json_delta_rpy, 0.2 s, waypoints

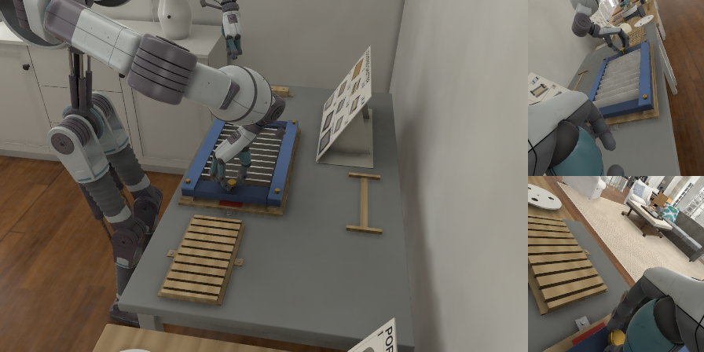R 488 -213 877, 0 -1 -100, -84 -54 1, 18, tips 21 38 153, 30 76 154, 5 78 154. L 345 433 991, 1 0 -100, -46 89 0, 11, tips 24 -36 133, 26 -81 135, 9 -54 92. Base. Camera 767 -1325 1736, -13 80 -59, 99 17 0

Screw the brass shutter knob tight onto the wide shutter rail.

{"right": {"position": {"x": -2.0, "y": -0.3, "z": 0.0}, "rotation": {"roll": 0.2, "pitch": -0.5, "yaw": -28.3}, "grip": 0.03, "thumb": {"thumb_x": 2.1, "thumb_y": 12.9, "thumb_z": -4.0}, "index": {"index_x": -1.0, "index_y": -9.5, "index_z": -3.0}, "middle": {"middle_x": 1.0, "middle_y": -4.6, "middle_z": -2.0}}, "left": {"position": {"x": -0.1, "y": -0.6, "z": 0.5}, "thumb": {"thumb_x": -0.1, "thumb_y": 0.1, "thumb_z": 0.6}, "index": {"index_x": 0.0, "index_y": -0.7, "index_z": 0.4}, "middle": {"middle_x": 0.0, "middle_y": 0.0, "middle_z": 0.1}}, "base": {"forward": -0.2, "left": 0.0, "turn_left": 0.0}}
